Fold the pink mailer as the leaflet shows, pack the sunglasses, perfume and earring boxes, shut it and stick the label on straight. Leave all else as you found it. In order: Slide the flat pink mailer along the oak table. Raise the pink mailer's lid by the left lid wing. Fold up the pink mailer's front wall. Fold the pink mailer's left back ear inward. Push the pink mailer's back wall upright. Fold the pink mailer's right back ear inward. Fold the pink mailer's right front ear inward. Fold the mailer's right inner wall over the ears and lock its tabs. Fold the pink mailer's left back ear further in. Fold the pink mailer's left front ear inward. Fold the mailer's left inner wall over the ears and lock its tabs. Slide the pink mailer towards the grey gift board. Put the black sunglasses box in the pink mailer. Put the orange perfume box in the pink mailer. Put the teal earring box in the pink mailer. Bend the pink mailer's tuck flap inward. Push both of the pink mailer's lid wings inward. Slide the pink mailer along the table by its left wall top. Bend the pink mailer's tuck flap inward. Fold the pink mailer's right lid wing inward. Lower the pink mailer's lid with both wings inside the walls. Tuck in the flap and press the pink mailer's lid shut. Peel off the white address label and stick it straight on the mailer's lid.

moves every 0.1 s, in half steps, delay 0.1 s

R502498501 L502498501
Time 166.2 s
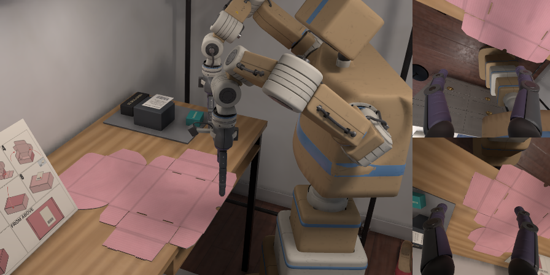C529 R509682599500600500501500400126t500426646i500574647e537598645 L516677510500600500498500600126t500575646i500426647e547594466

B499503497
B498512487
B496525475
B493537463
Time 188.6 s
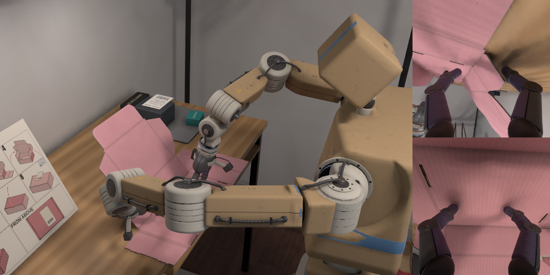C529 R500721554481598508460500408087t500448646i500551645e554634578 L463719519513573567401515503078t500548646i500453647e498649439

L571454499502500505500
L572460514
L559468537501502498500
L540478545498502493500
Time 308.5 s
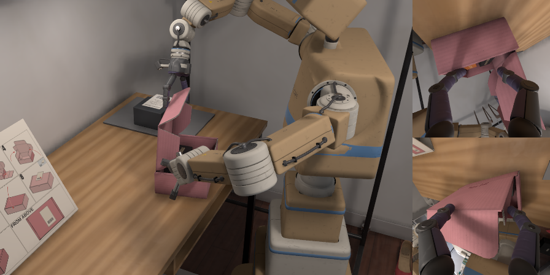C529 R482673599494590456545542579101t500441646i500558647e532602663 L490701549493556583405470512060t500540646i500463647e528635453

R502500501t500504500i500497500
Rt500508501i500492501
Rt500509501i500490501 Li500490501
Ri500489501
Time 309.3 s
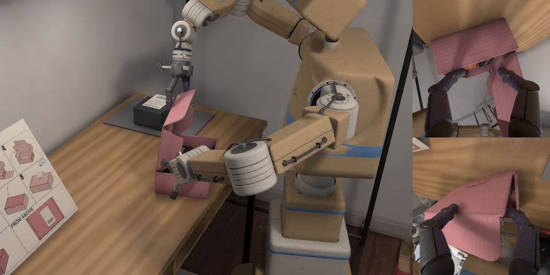C529 R484674598494590456543542580091t500448646i500556647e532602664 L489701550493556582405471511061t500540646i500462646e528635453

R536516496493486506500t500499500i500498500 L501512496497498497500
R537520497493484506500i500499500 L501514496496498494500
R538524495493484506500t500499500 L501514496496498494500i500489500
R536526495493484506500i500500501 L501514496494498493500
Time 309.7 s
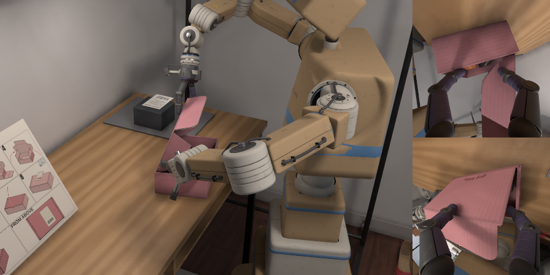C529 R491678598495587451533548581094t500446646i500556647e534605671 L489702549494557582403476510062t500540646i500462647e528635454

R532526495495486509500 L501514496494498493500
R529528496498490512500i500499500 L501514496496500494500i500489501
R525524497499492513500 L502514494498500495500i500489501
R522522498500492511500t500501500i500498500 L504512495497500497500
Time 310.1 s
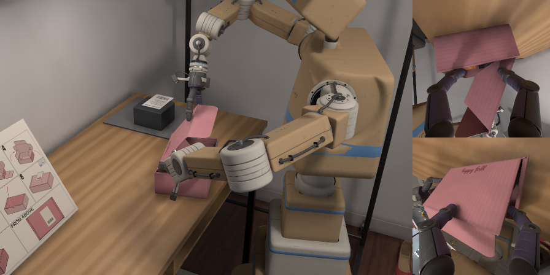C529 R497684597493585448523552582098t500445646i500559647e535609676 L489702549497559581402482509062t500540646i500461646e527635455

R516516502501494509500e503502508 L504512495496498499500
R512510507500496506500t500501500 L507512494497496501500
R508506512 L507512494497492501500
R508504514499498502500 L507512492497488501500
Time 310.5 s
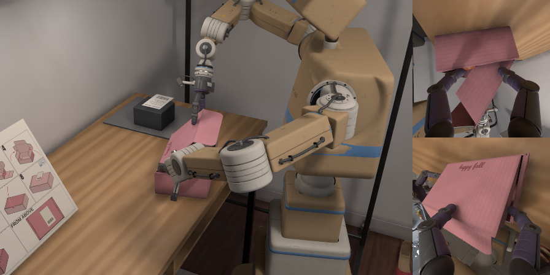C529 R499687598490585448517553583099t500444646i500559646e536610679 L488703549495559581401485505063t500540646i500460647e527635454

R505500508 Lt500499500
Rt500499500 L507510494i500490501
hold
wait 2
Li500491500
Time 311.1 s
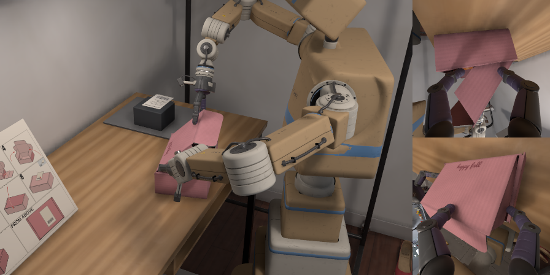C529 R500687599490585448516553583099t500442646i500557647e537611680 L488703548492559580401485501063t500540646i500460647e528635453

Rt500501501 L503498499500500500500
hold
L502498501
Li500497500
Rt500501500 Li500498500
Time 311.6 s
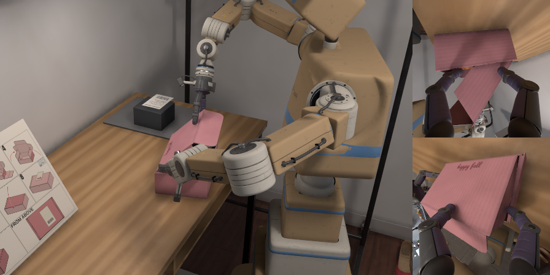C529 R500687599490585448516553583099t500442646i500557647e537611680 L488702548492559581401486501068t500540646i500455647e528635453

Li500499500
Li500501500
L504506500499500504500i500502500
R504500501 L505510498498500506500i500502500
R504500501503500499500 L505512498i500503501
Li500503501
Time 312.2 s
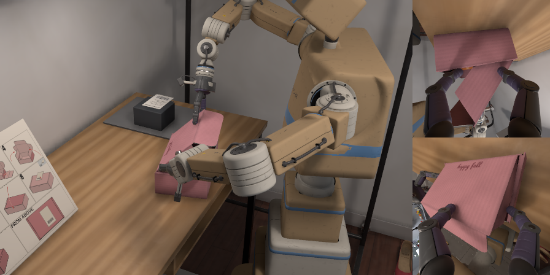C529 R500687599490585448516553583099t500442646i500557647e537611680 L489702549491559581401484501065t500540646i500458646e528636453

R501500498
Rt500502500 L501510498497500503500i500503501
hold
Li500503501
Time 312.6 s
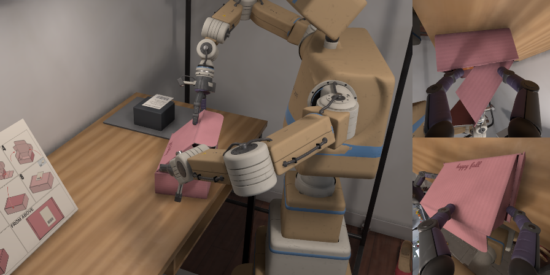C529 R500687599490585448516553583099t500442646i500557647e537611680 L489703549492559580401485502064t500540646i500459646e528635453

Rt500502500 L500508496t500507500i500496501
L498494489t500518500i500483501
L496478481498500506500i500480500
L491458467498508512500i500480499
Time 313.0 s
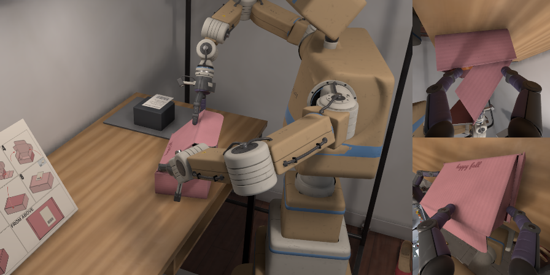C529 R500688599490585448516553583098t500442646i500557647e537611680 L488702547492560580401485501082t500551646i500452648e528635453

L483442461498516523500i500490499
L475446486494536545500i500500499
R506500502 L471456519488554566500i500504500
R511508504501498503500 L471464538485562578500i500505500e462462543
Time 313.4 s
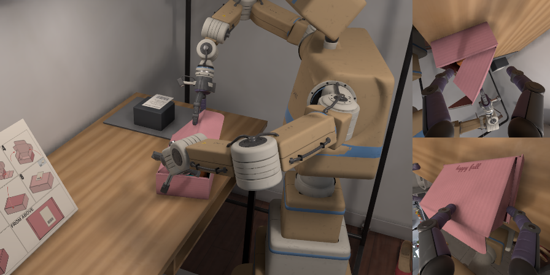C529 R500687599490585449516552584097t500443646i500557647e537610680 L484692543492560579410462520101t500557646i500440647e531630450

R521516508500496504500 L472464541486564580500e465460542
R524518509500496504500t500501500 L474466541489564579500e467464547
R522516509502496505500 L477470545489564579500e468468550
R516510504 L483484556487564579500
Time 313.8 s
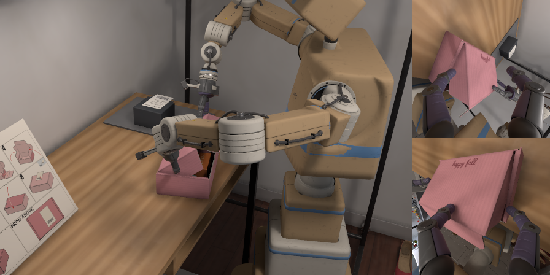C529 R504691600489585449513552584099t500442646i500557647e538612682 L477685552493563577472425559098t500557646i500443647e523620461

L492498565488564577500
Rt500503501 L497508570489564573500
L497512574489564573500
L500524573492552561500
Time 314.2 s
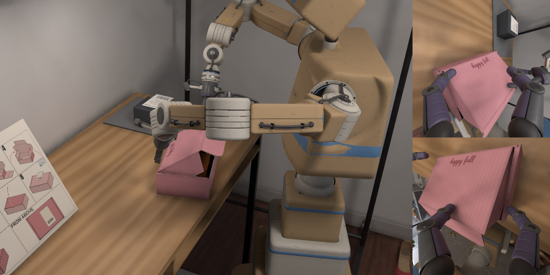C529 R504692600488585449512552584099t500442646i500557647e537612682 L475686567494566575542434562098t500557646i500443647e516616475

L500538573494542549500
L502548561496524528500
L503548544498506510500
L502530522
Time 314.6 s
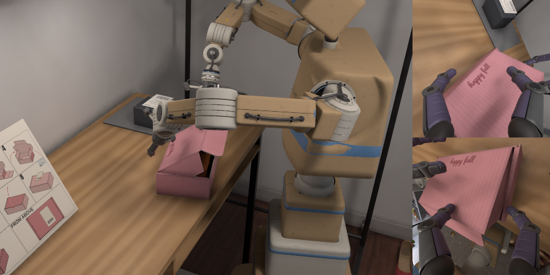C529 R504692601488585449512552584099t500442646i500557647e537612682 L475694579494568573568449553098t500557646i500443647e512619485

Rt500504500 L503510508
hold
hold
hold
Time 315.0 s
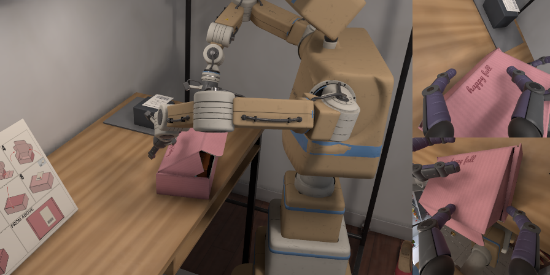C529 R504692600488585449512552584098t500443646i500557647e538612682 L475697581493567574567449553098t500557646i500443647e511622488

hold
Rt500503501
L503496497
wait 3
L511506498
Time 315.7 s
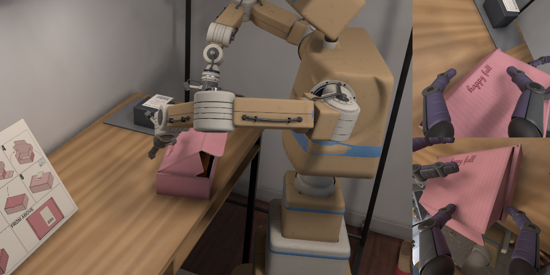C529 R504692601488585449512552584098t500443646i500557647e538612682 L475697580493567574567449553098t500557646i500443647e511622488

R502496501t500502500 L521514495
R504480500501504498500 L524518492
R511464494501510496500 L522516493
R537458482504524489500 L514510497
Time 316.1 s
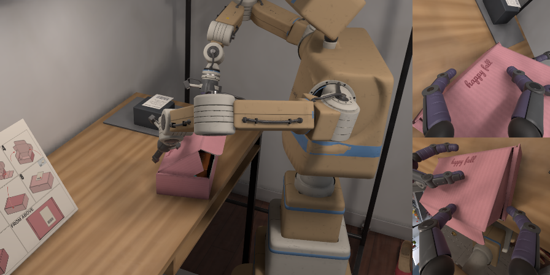C529 R505688600488586450516552584096t500444646i500557647e538610682 L479701579493567574567449553098t500557646i500443647e511624486

R563468470506532483500t500499500
R568490455507524488500t500498500 L505500498
R562512444504512495500
R551528445501508498500
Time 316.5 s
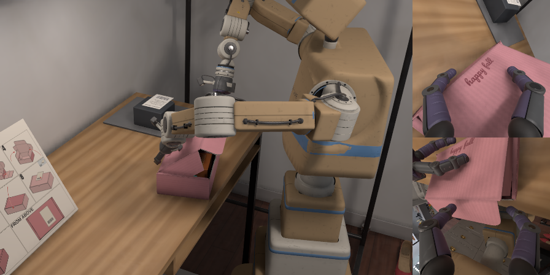C529 R516686593487588455534547582097t500443646i500557647e537605677 L479701579493567574567448553099t500558646i500443647e511624486

R541538454497512501500e471514448 Lt500498500
R527548470497522503500
R514552486496530505500
R500546494496534505500
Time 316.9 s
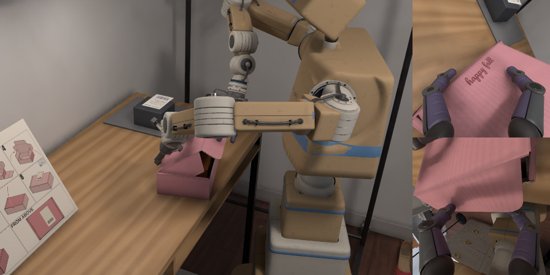C529 R523695585481588456543548576098t500442646i500557647e530608665 L480701579493567574567448553097t500557646i500443647e511624486

R491538495496536505500t500501500 Lt500501500
R485526494496532505500 L502498501499502502500
R485520494496528505500t500502500 L504500501496502505500
R493516497499518504500 L506502500493506508500
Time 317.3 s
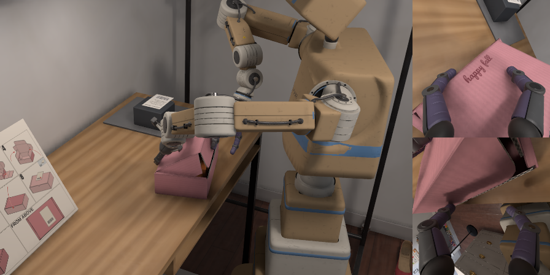C529 R520703583466585459559553561098t500442646i500557647e526615655 L479701579493568573568450553098t500558646i500443647e511624486

R500516500500510500500 L510504502489508513500
R504518500 L510506502486508514500
R508520501 L510508502486508514500
R511518500t500497500 L510510502486506514500
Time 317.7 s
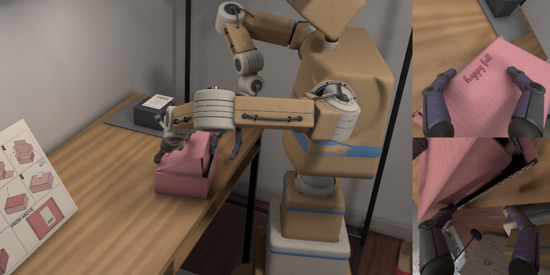C529 R520706583464585461561553559095t500445646i500557647e525617653 L480702579490572569574459553098t500558646i500443647e511621488

R513510499 L510510502489506513500
R527498497t500496499 L508506501493504508500t500500501
R540490496t500495499
R534492496t500498500
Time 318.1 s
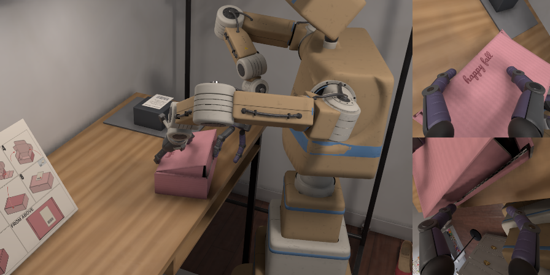C529 R526708583464585461562553558099t500442646i500557647e524619647 L481703579488575565578467553098t500557646i500443647e510619491

R516496498
Rt500501500
Rt500501500
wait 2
R504496501 Lt500501499
R505496504
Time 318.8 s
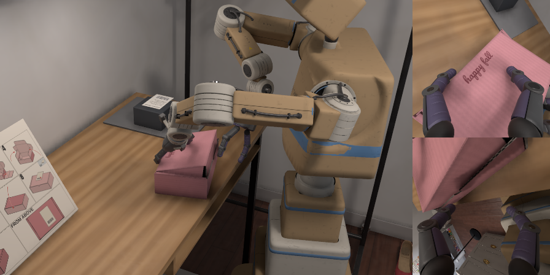C529 R527708582464585461562553558098t500442646i500557647e524618645 L481703579488575565578467553098t500557647i500443647e510619491

hold
hold
hold
Rt500512500i500488500 L503504503493506508500t500502500i500499500
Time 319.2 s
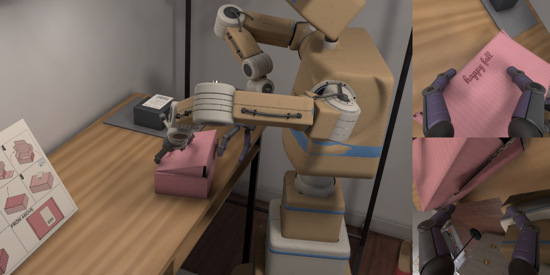C529 R527708583464585461562553558098t500442646i500557647e524618646 L481704579488575565578467553098t500558646i500443647e510619491

L500506506489510513500t500503500
Ri500489500 L498508506488510515500
Rt500505500i500488500 L498508506490510515500i500499500
Rt500503500i500488500 L500506504490506515500
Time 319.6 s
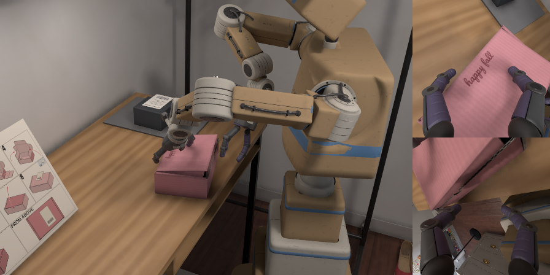C529 R527708583464585461562553559073t500454646i500544647e524618646 L480705580485578561584478549102t500561646i500442647e510617495

R503492499t500504500i500488500 L503506503490502515500
R509466499t500507500i500488500e508460490 L504506501491500514500t500499501e501490526
R513442501499506497500t500511500i500488500 L504504501492500510500t500498501
R498440512490528481500t500512500i500488500 L502486501495500507500
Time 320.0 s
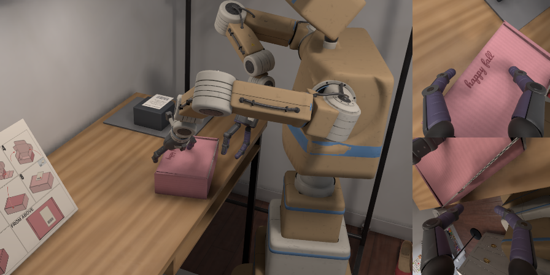C529 R528702583464585461563553557051t500462646i500529647e526610644 L480706580480580557586487549103t500562646i500442647e510615499

R475452527478554464500t500512500i500489500 L499470502t500497501
R458466544469570452500t500512500i500494500 L496454505
R450474554466576449500t500512500i500495500 L496450500500496500500t500499500
R447470565463578445500t500506498i500489496 L486458486504476489500
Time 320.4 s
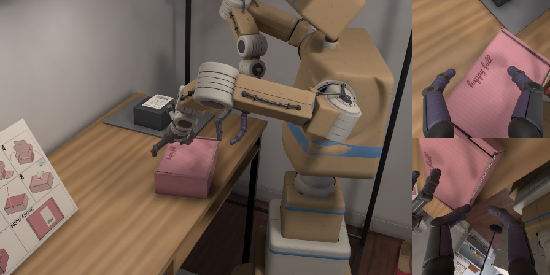C529 R522695589472587460591538519028t500475646i500520647e529607660 L479700580478580556586489549100t500559647i500442647e511611499

R445462576462574447500t500504500i500498500e564522634 L475474469510452474500e501510464
R442464591460574448500t500505498i500492497 L467476457515434465500e499524452
R437472602459574450500t500511497i500487495 L462478449519424460500e502518456
R436484612458574452500t500500501i500504501 L459476450519422460500e505508465
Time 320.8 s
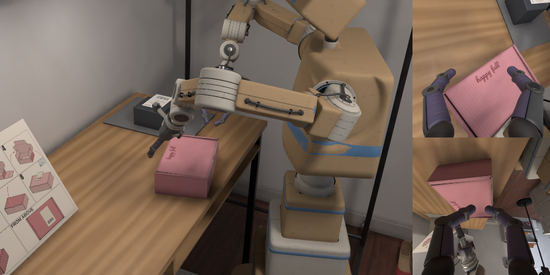C529 R508687609480582447589493455009t500485644i500510644e546615694 L472693572473580553552466578100t500558646i500442647e512611489

R432492626454574452500i500508503 L457474449520420458500e505502476
R434502633454572457500 L458476448520420458500
R436510634457568462500 L458476448522420459500
R441520632460562470500 L460476448523420462500
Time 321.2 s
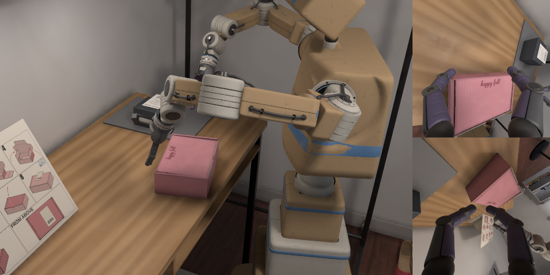C529 R494687636473569433547449428019t500482646i500517647e563625707 L463689562468582548489446584100t500558646i500442647e514612483

R442526634462560475500 L459476446527418463500
R447530634465558480500 L458476448528418466500
R450534631468556483500 L458476448528420466500
R454538630470552489500 L460476448528420466500
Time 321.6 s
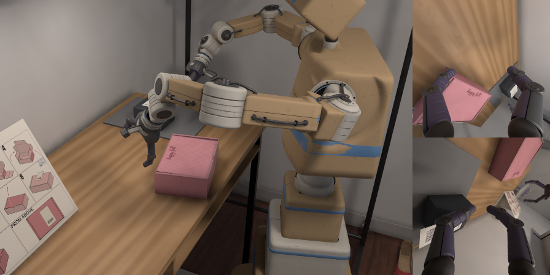C529 R483693662457558431510427432020t500482646i500518647e569631710 L454684552462582544438443554100t500559646i500442647e515614479

R461540620473546492500 L463478452527424470500
R463540612477544493500 L468482460522438476500
R464536600478540496500 L477486470515454482500
R471522549485526499500 L490492486507476492500
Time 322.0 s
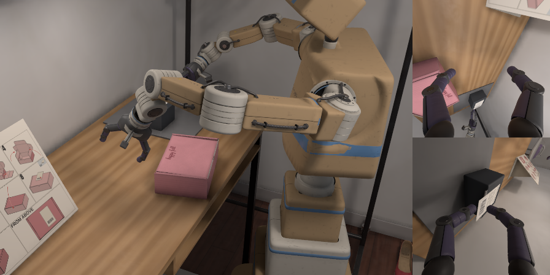C529 R473702690437548439483415450020t500482646i500518647e568643709 L446681542459583538411454503100t500559646i500442647e515615478

R478512502494514500500 L498496493
R486500482 L501496496500500500500
hold
hold
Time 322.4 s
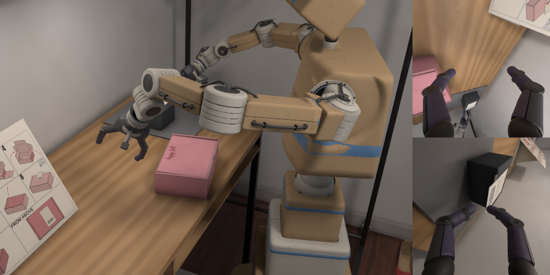C529 R470704691434546441480413454020t500482646i500518647e567645708 L445680542458583538410455499100t500559646i500442647e515615478

hold
hold
hold
R502496494 L503498497
R500496494
